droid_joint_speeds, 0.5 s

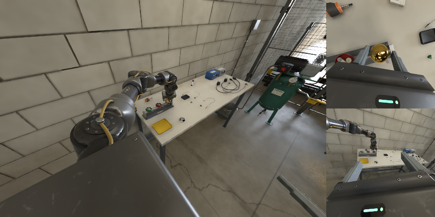R joints 89 54 -94 144 0 -18 -117, 414 -43 406, 31 95 -7, 88 -26 40, 110. L joints 78 58 -90 59 -63 -27 -29, 589 681 88, 24 44 -86, 89 -45 1, 62. Torso joints 777. Camera 99 69 661, 44 61 -66, 81 -58 0

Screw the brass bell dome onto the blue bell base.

[0.02, 0.00, 0.00, 0.01, -0.01, -0.01, 0.02, 0.00, 0.10, 0.02, -0.21, 0.06, 0.05, 0.10, 0.06, 0.52, -0.004]
